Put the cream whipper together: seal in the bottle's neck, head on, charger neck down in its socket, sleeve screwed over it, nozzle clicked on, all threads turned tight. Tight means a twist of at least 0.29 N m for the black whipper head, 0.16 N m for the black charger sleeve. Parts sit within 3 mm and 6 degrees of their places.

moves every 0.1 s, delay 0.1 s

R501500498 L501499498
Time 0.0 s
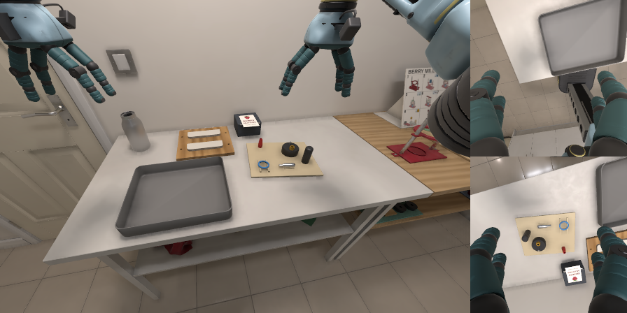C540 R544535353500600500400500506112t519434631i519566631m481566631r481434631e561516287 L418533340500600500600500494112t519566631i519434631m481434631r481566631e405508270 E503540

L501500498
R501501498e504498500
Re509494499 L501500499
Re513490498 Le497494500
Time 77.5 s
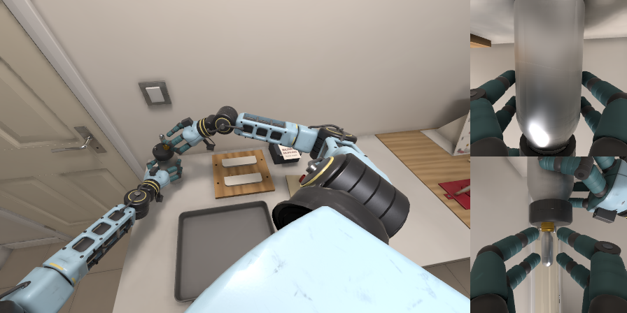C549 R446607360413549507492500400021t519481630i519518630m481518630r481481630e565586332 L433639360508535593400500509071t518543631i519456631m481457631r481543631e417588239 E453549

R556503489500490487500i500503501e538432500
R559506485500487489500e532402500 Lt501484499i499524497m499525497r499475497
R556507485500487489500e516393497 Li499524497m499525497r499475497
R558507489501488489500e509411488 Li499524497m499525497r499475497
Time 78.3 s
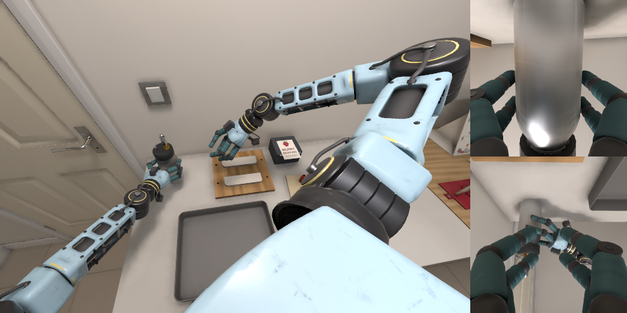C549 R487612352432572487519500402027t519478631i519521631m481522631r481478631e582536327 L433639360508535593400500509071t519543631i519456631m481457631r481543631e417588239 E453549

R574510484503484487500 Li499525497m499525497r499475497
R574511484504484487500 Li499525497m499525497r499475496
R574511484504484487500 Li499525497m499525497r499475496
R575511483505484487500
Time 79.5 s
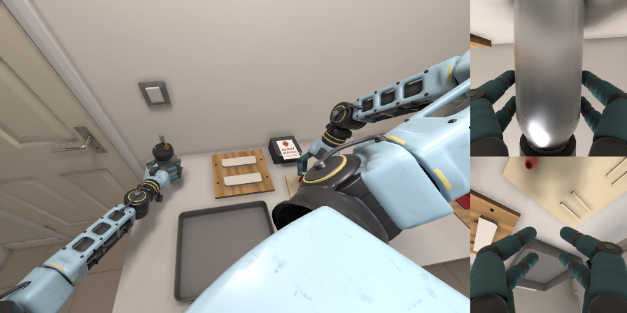C549 R566624336478596481568501427027t519478631i519521631m481522631r481478631e588514298 L433639360508535593400500509071t519543631i519456631m481457631r481543631e417588239 E453549

R575511483510484490500
R574511483510484491500
R573511483510485491500e507504481
R568511483510486492500e504503489
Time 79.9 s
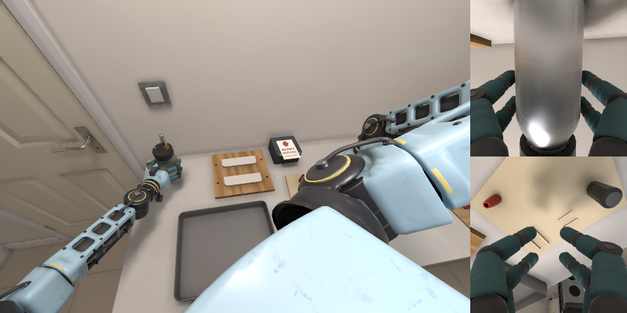C549 R592629331491599490581501441027t519478631i519521631m481522631r481478631e590514290 L433639360508535593400500509071t519543631i519456631m481457631r481543631e417588239 E453549

R557511485509488493500e502503498
R543512489507491495500e502504504
R527513493504494496500
R514512496
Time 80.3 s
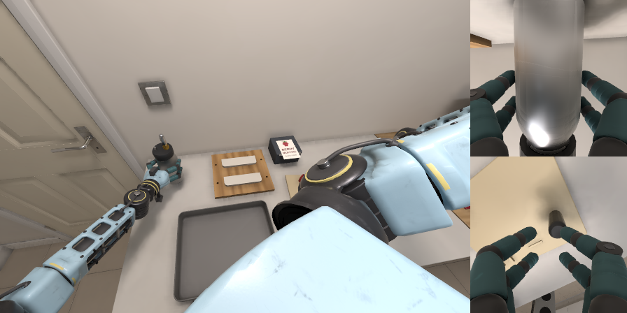C549 R611633327498600499588501452027t519478631i519521631m481522631r481478631e592515287 L433639360508535593400500509071t519543631i519456631m481457631r481543631e417588239 E453549

R505508498
hold
hold
hold
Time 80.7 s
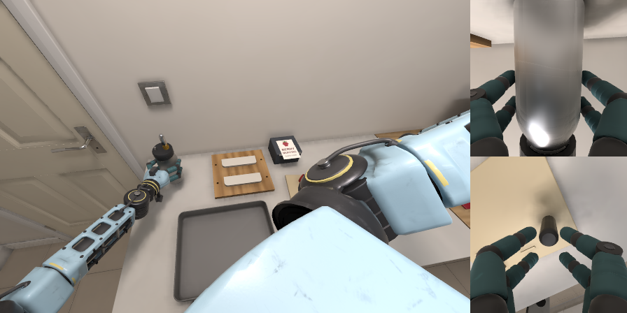C549 R613636326500600500589500454027t519478631i519521631m481522631r481478631e593517289 L433639360508535593400500509071t519543631i519456631m481457631r481543631e417588239 E453549

R499504499
R499509499
R499517499
R500521499
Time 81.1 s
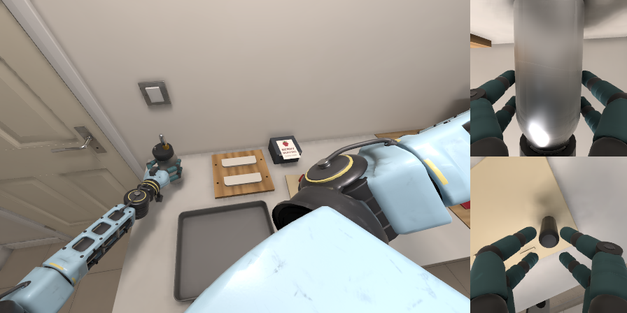C549 R613638326500600500589500454027t519478631i519521631m481522631r481478631e593518290 L433639360508535593400500509071t519543631i519456631m481457631r481543631e417588239 E453549

R500520499
R500514499
R499507499
hold
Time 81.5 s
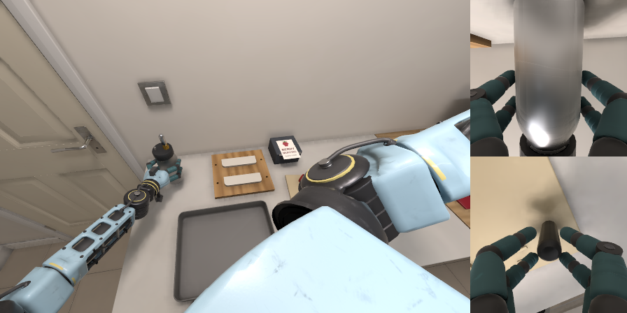C549 R613644326500600499589500454027t519478631i519521631m481522631r481478631e595522293 L432639360508535593400500509071t519543631i519456631m481457631r481543631e417588239 E453549

hold
R500500498
hold
hold
Re504504492
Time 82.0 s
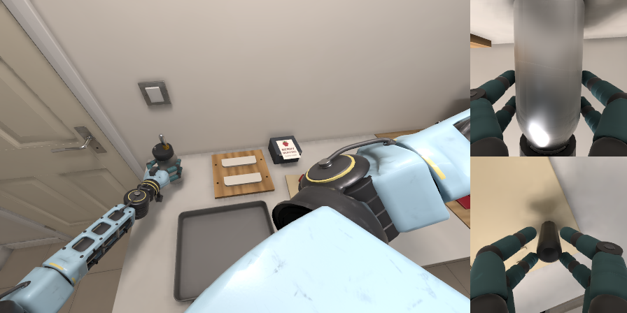C549 R613645326500600500589500454027t519478631i519521631m481522631r481478631e595523294 L433639360508535593400500509071t519543631i519456631m481457631r481543631e417588239 E453549

R499499499e508508483
Re510511477
Rt500506500i500495500m500495500r500505500e509511479
R500499498500501500500
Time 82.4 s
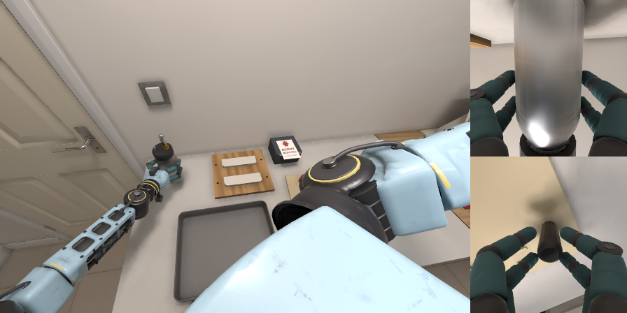C549 R613645326500600500589500454027t519478631i519521631m481522631r481479631e597524289 L433639360508535593400500509071t519543631i519456631m481457631r481543631e417588239 E453549

Rt500506500i500495500m500494500r500505500e501502500
R500500499500500500500t500506500i500495500m500494500r500505500
Rt500506500i500495500m500494500r500505500e497497509
Rt500506500i500495500m500494500r500505500
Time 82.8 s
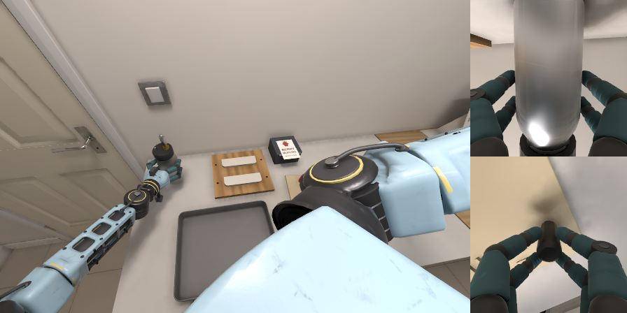C549 R613645326500600500588500453012t519487631i519515631m481515631r481485631e598526287 L433639360508535593400500509071t519543631i519456631m481457631r481543631e417588239 E453549

R500499499t500506500i500495500m500494500r500505500e497497508
Rt500506500i500495500m500494500r500505500
Ri500499500m500494500r500505500
Rt499503499i500497499m500496499r500502499
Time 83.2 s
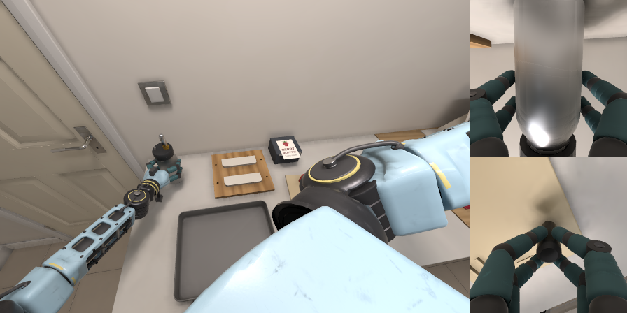C549 R613645326500600500588500453004t519492632i519511632m481510632r481489632e597524289 L433639360508535593400500509071t519543631i519456631m481457631r481543631e417588239 E453549

R499497499t499506497i500492497m500492496r500507497
R498492499500499500500i500490496m500491495r500508496
R493487502500496500500t500507497i500490496m500490495r500509496
R483485507500491500500r500508497
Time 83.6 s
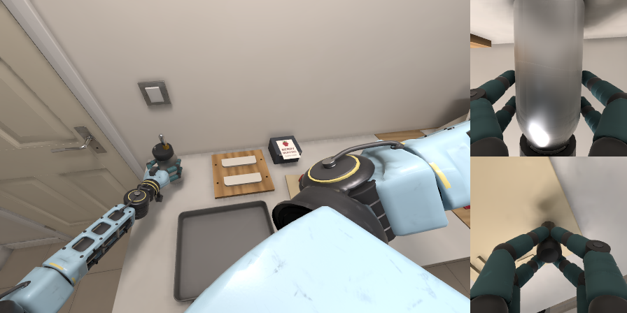C549 R613643327500600499589500454001t519493632i519510631m481509631r481491631e596524289 L432639360508535593400500509071t519543631i519456631m481457631r481543631e417588239 E453549

R470483513500485500500
R455481520500478500500
R444478525501472500500
R437476529501469501500
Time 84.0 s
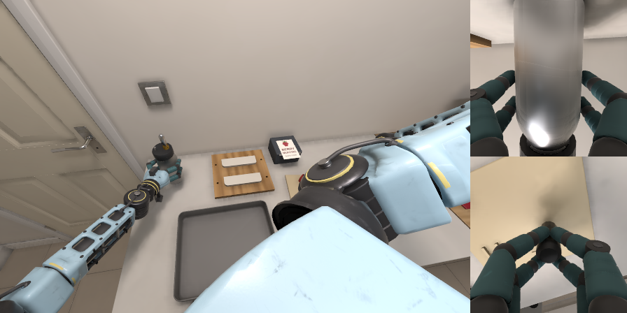C549 R601637332501600499596499473000t519494631i519510631m481509631r481491631e593518291 L432639360508535593400500509071t519543631i519456631m481457631r481543631e417588239 E453549

R434475530500467501500
R433474530500467501500e496498510
R432474529500466501500e500504510
R432473529501466501500e502508513
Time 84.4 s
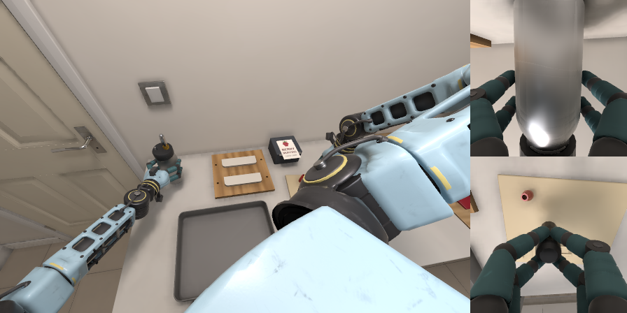C549 R579629343501600499599499512000t519494631i519510631m481509631r481491631e589514296 L433639360508535593400500509071t519543631i519456631m481457631r481543631e417588239 E453549

R431474527500466501500
R431473525500466501500
R429473521500465501500
R429473518501465501500
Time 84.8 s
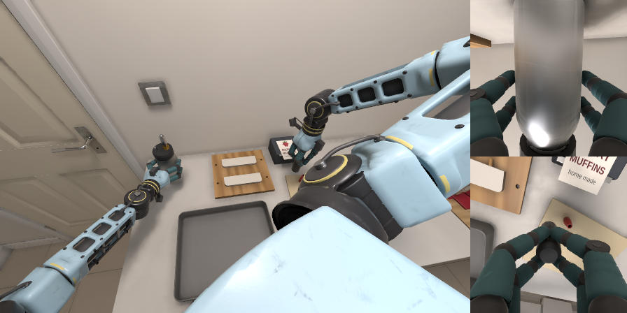C549 R555620353501600499586499551000t519494631i519510631m481509631r481491631e588517302 L433639360508535593400500509071t519543631i519456631m481457631r481543631e417588239 E453549

R428473515501465501500
R427472513500465501500
R426472510500465501500
R425473507500464501500
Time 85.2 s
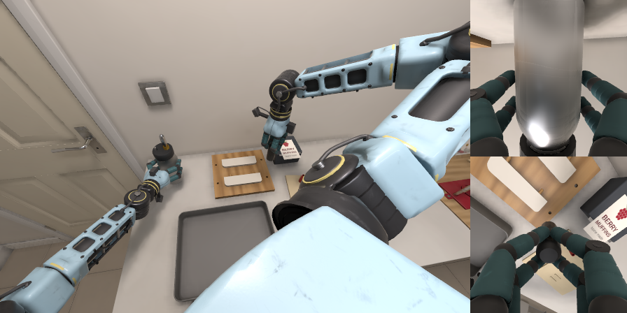C549 R529610358502600500556499583000t519494631i519510631m481509631r481491631e586524315 L433639360508535593400500509071t519543631i519456631m481457631r481543631e417588239 E453549

R430475504500466501500
R442478502500472502500e467611546
R452482501500478502500e455610535
R455483500500479501500e441587527
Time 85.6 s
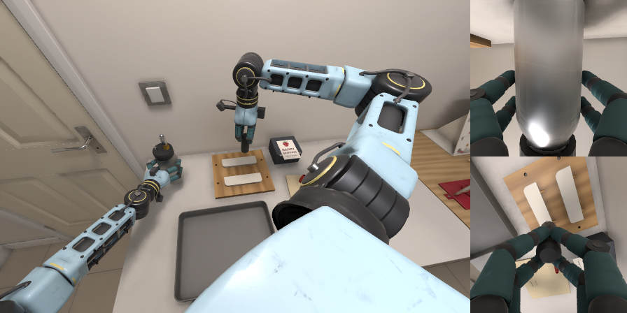C549 R507602360501600500520500598000t519494631i519510631m481509631r481491631e579550332 L433639360508535593400500509071t519543631i519456631m481457631r481543631e417588239 E453549

R445480499500474500500e430545527
R433475498500469500500e427510527
R426472498501465500500e429486524
R426471499501464500500e430475518
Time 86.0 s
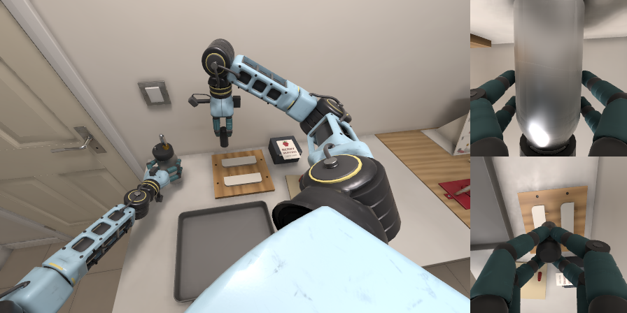C549 R487595360500600499489501599000t519494631i519510631m481509631r481491631e557571342 L433639360508535593400500509071t519543631i519456631m481457631r481543631e417588239 E453549

R426471500501464500500e429470511
R427472500501465501500e429472503
R427472499501465501500e429472495
R430474499501467501500
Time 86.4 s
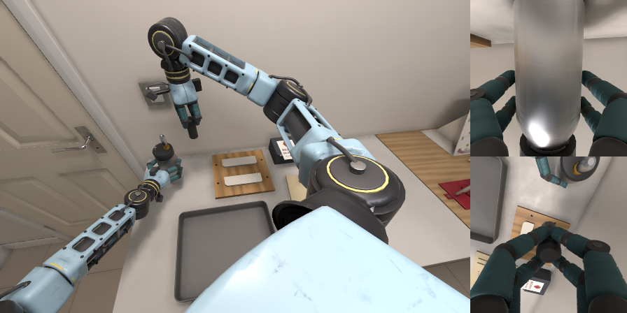C549 R461585361501600499448501585000t519494631i519510631m481509631r481491631e532562347 L433639360508535593400500509071t519543631i519456631m481457631r481543631e417588239 E453549

R439477499501471501500
R450482499501476501500e451470482
R466492499501483501500e468477486
R480502500501489501500e484486491
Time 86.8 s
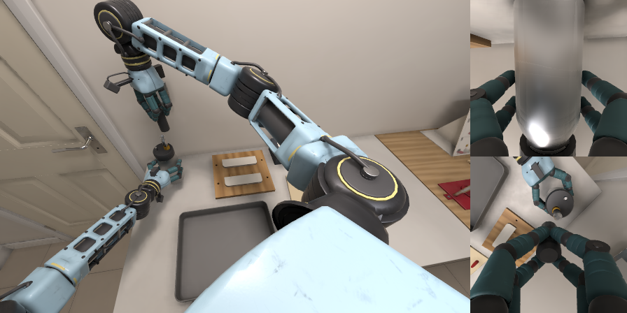C549 R441578361501600499422501563000t520494631i519510631m481509631r481491631e510553342 L434639360508535593400500509071t519543631i519456631m481457631r481543631e418589239 E453549

R490511500e495497496
R496514500e502498500
R499510499
hold
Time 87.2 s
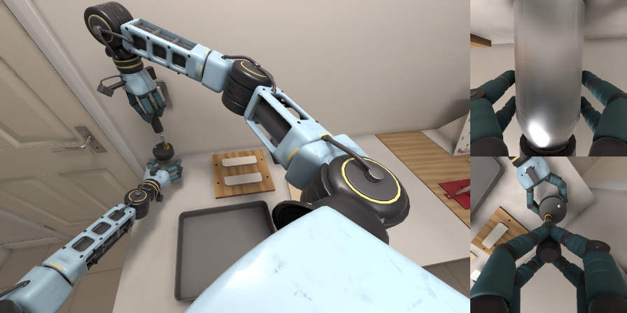C549 R437581361501600500418501557000t520494631i519510631m481509631r481491631e506549340 L433639360508535593400500509071t519543631i519456631m481457631r481543631e417588239 E453549

hold
hold
R501504498
R501508498
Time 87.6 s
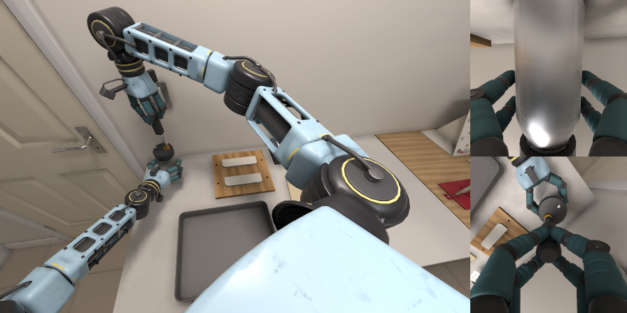C549 R437582361500600500418500557000t520494631i519510631m481509631r481491631e507549340 L433639360508535593400500509071t519543631i519456631m481457631r481543631e418588239 E453549

R501512498e503502501
R501515498e505501501
R501517498
R501519499
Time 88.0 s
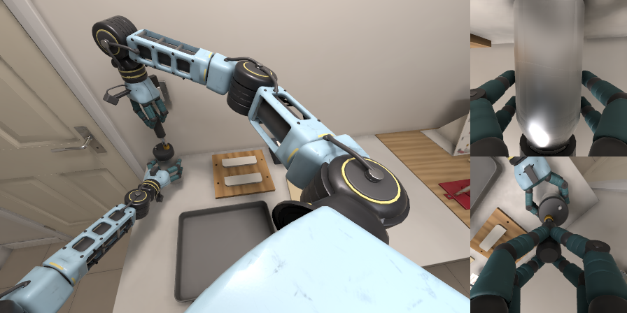C549 R437586361500600500418500557000t519494631i519510631m481509631r481491631e509549341 L433638360508535593400500509071t519543631i519456631m481457631r481543631e418588239 E453549

R500520499
R500521499
R500520498
R500518498
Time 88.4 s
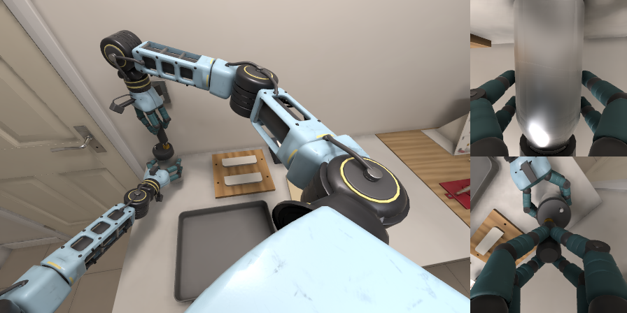C549 R437593361500600500418500557000t520494631i519510631m481509631r481491631e510551342 L433638360508535593400500509071t519543631i519456631m481457631r481543631e417587239 E453549

R500514498
R500510499
R500506499
hold
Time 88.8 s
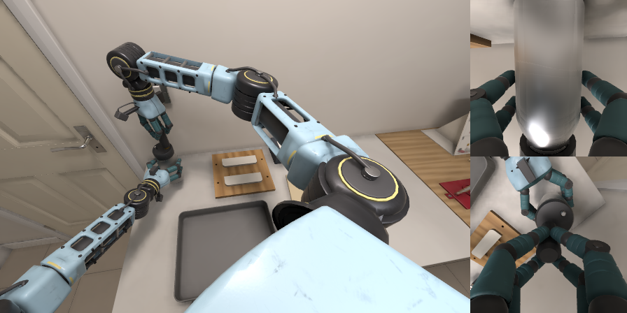C549 R437598361500600500418500557000t520494631i519510631m481508631r481491631e511554342 L433638360508535593400500509071t519543631i519456631m481457631r481543631e417587239 E453549

hold
hold
hold
R501501500500522501500
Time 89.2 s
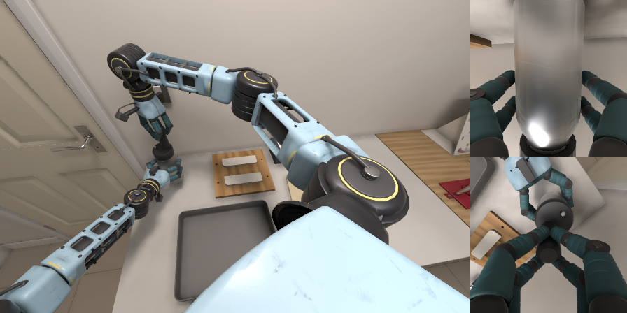C549 R437598362500600500418500557000t520494631i519510631m481508631r481491631e511554343 L433638360508535593400500509071t519543631i519456631m481457631r481543631e417587239 E453549

R501501500500545501500
R501501500500561500500
R500501500500565500500
R500501500500566500500
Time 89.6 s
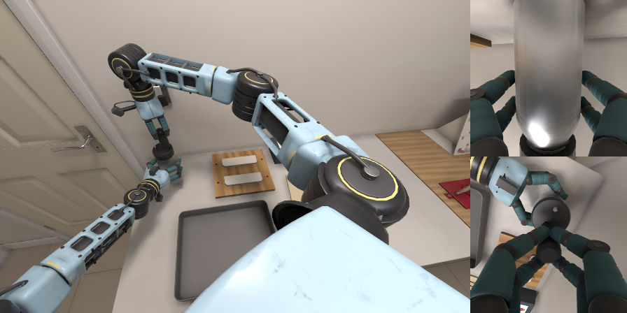C549 R437598362500600500457500590000t520494631i519509631m481508631r481491631e511554343 L433638360508535593400500509071t519543631i519456631m481457631r481543631e417587239 E453549

R500501500500567500500
R501501500500567500500
R501501500500567500500
R501501500500566500500
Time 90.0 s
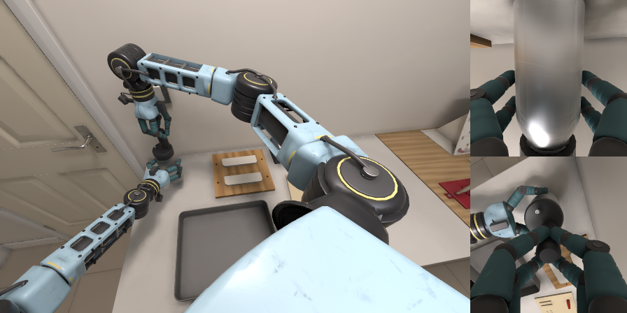C549 R437598362500600500535500594000t520494631i519509631m481508631r481491631e510555342 L433638360508535593400500509071t519543631i519456631m481457631r481543631e417587239 E453549

R500501500500566500500
R500501500500566500500
R501501500500566500500
R501501500500566500500
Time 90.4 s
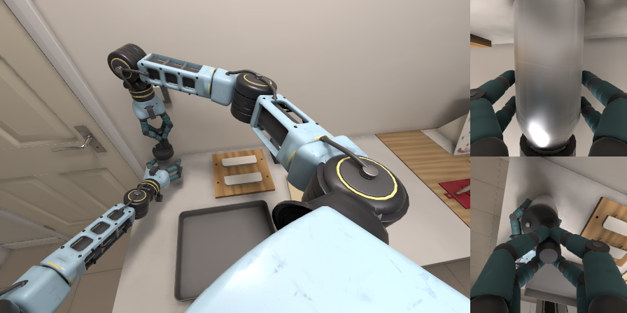C549 R437598362500600500592500540000t520494631i519509631m481508631r481491631e510555342 L433638360508535593400500509071t519543631i519456631m481457631r481543631e417587239 E453549

R501501500500566500500
R500501500500566500500
R500501500500566500500
R501501500500566500500
